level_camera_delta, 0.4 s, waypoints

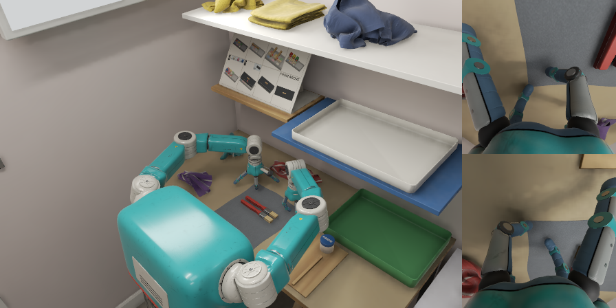R 173 1140 1136, 1 100 0, -100 1 3, 32, tips 0 -23 123, 96 0 109, 0 23 123, -95 0 110. L 20 1138 1307, 0 100 0, -3 0 -100, 32, tips 0 23 123, 97 0 108, 0 -22 123, -97 0 108. Base. Camera 1153, -5 59 80, 100 8 0

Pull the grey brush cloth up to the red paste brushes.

R500502501500500500499t500500500i500500501m500500500r498500498 L500503499500500500501t500500500i500500500m500500500r500500500
